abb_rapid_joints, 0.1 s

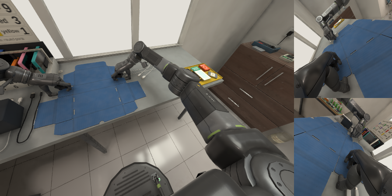R joints 91 19 -69 38 115 -79 -79, 668 -110 1, 0 17 -99, -1 99 17, 27, tips 17 17 107, 16 75 108, 6 44 75, -10 40 66, -22 39 60. L joints 91 26 -70 34 118 -85 -86, 664 204 2, 1 -17 -98, -1 98 -17, 28, tips 16 -16 107, 16 -75 107, 6 -44 74, -10 -40 66, -21 -39 60. Torso joints 140. Base. Head -24 40. Camera 186 -34 446, 53 -31 -79, -40 -91 10
T_ROB_R: MoveAbsJ [90.5,19.0,-68.7,37.5,114.7,-78.8,-79.0], vmax, fine, tool0;
T_ROB_R: g_MoveTo 27.4;
T_ROB_R: Set_thumb [16.6,17.1,106.9];
T_ROB_R: Set_index [16.1,75.4,108.0];
T_ROB_R: Set_middle [6.2,43.6,74.7];
T_ROB_R: Set_ring [-9.6,40.1,66.5];
T_ROB_R: Set_little [-21.7,39.5,59.8];
T_ROB_L: MoveAbsJ [91.2,26.5,-69.6,34.3,118.3,-84.5,-86.4], vmax, fine, tool0;
T_ROB_L: g_MoveTo 27.9;
T_ROB_L: Set_thumb [16.1,-16.5,107.0];
T_ROB_L: Set_index [16.3,-75.0,107.4];
T_ROB_L: Set_middle [6.2,-43.8,74.3];
T_ROB_L: Set_ring [-10.0,-39.9,65.7];
T_ROB_L: Set_little [-21.0,-38.5,59.9];
Set_torso [140.4];
Set_base [0.0,0.0,0.0];
Set_head [-24.1,40.1];

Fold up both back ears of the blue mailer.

T_ROB_R: MoveAbsJ [89.7,21.7,-68.0,39.4,115.1,-79.6,-79.7], vmax, fine, tool0;
T_ROB_R: g_MoveTo 26.2;
T_ROB_R: Set_thumb [17.2,17.8,107.1];
T_ROB_R: Set_index [16.0,75.3,108.0];
T_ROB_R: Set_middle [6.3,43.5,74.6];
T_ROB_R: Set_ring [-9.7,40.2,65.8];
T_ROB_R: Set_little [-21.5,38.8,60.2];
T_ROB_L: MoveAbsJ [90.9,27.2,-73.1,39.7,121.5,-80.5,-83.5], vmax, fine, tool0;
T_ROB_L: g_MoveTo 26.4;
T_ROB_L: Set_thumb [17.0,-18.1,106.8];
T_ROB_L: Set_index [16.0,-75.4,107.2];
T_ROB_L: Set_middle [6.3,-43.6,74.9];
T_ROB_L: Set_ring [-10.1,-40.0,65.9];
T_ROB_L: Set_little [-21.0,-38.4,60.2];
Set_base [-0.1,0.2,0.0];
